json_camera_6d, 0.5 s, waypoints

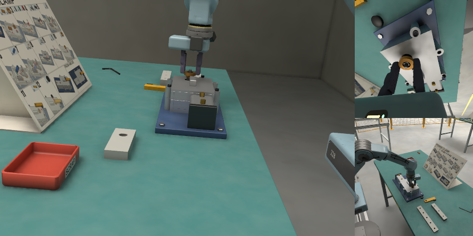R 51 -131 1098, -8 95 31, 97 14 -18, 30. Base. Camera 317, 8 -95 -31
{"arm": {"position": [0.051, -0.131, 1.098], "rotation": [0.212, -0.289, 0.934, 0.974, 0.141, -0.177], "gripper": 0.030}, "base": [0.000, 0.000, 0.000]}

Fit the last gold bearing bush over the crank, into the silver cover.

{"arm": {"position": [0.049, -0.119, 1.102], "rotation": [0.212, -0.290, 0.933, 0.974, 0.141, -0.178], "gripper": 0.020}, "base": [0.000, 0.000, 0.000]}
